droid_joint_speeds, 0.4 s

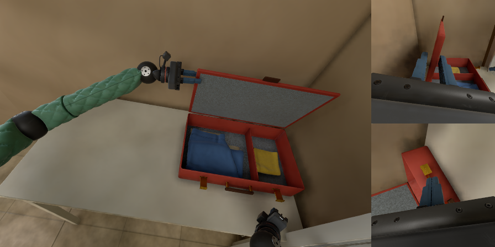R joints 131 102 -146 124 -164 57 -11, 642 -680 102, 75 -42 -51, -44 25 -86, 0. L joints 71 13 -57 78 110 -28 -58, 952 -225 396, 28 -96 2, -92 -27 -27, 24. Torso joints 606. Base. Camera 357 -304 799, 64 10 -76, 30 -95 12

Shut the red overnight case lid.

[0.00, 0.00, 0.00, 0.00, 0.00, 0.00, 0.01, 0.96, -0.11, 0.05, 0.00, 0.24, -0.02, -0.10, -0.41, 0.79, 0.002, 0.000, 0.000, 0.000]
